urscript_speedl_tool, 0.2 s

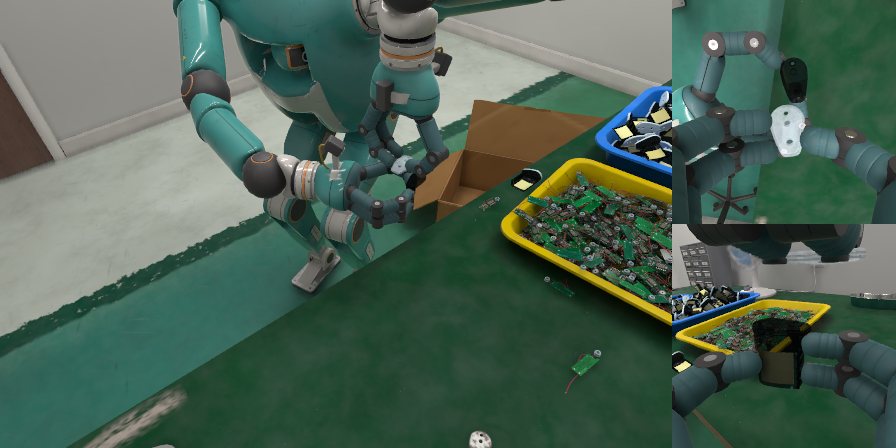R 84 418 508, 97 1 -26, -26 1 -97, 25, tips 0 -23 129, 12 19 131, -12 18 131. L 60 360 497, -2 100 3, 67 3 -74, 15, tips 0 19 130, 12 -16 130, -12 -11 130. Camera 545, -5 68 73, 100 8 0

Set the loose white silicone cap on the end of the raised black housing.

speedl(in_tool([0.000, 0.000, 0.000, 0.00, 0.00, 0.00]), a=5) # right
rq_move(235) # right
set_thumb([0.000, 0.000, 0.000]) # right
set_index([0.000, 0.003, 0.007]) # right
set_middle([0.000, -0.001, -0.005]) # right
speedl(in_tool([-0.001, 0.003, -0.002, -0.01, 0.00, 0.01]), a=5) # left
rq_move(229) # left
set_thumb([0.000, 0.000, 0.000]) # left
set_index([0.000, 0.000, 0.000]) # left
set_middle([0.000, 0.000, 0.000]) # left
